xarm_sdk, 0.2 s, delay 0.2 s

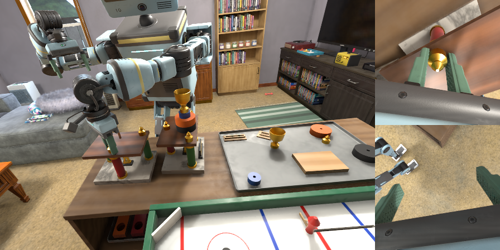R 361 -266 1140, 12 23 -97, 88 -47 0, 110. L 631 33 950, 0 0 -100, -50 -86 0, 26. Base. Camera 1020 423 1301, -82 -25 -52, -23 97 -10
right.set_servo_cartesian([361.4, -266.2, 1139.8, 179.8, -14.9, 62.1])
right.set_gripper_position(850)
left.set_servo_cartesian([630.6, 33.4, 950.5, 179.9, 0.2, -30.1])
left.set_gripper_position(201)
base.move(0.0, 0.0, 0.0)

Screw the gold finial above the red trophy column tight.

right.set_servo_cartesian([361.6, -266.2, 1139.9, 179.8, -14.9, 62.1])
left.set_servo_cartesian([630.6, 33.4, 950.5, 179.8, 0.2, -33.1])
left.set_gripper_position(286)
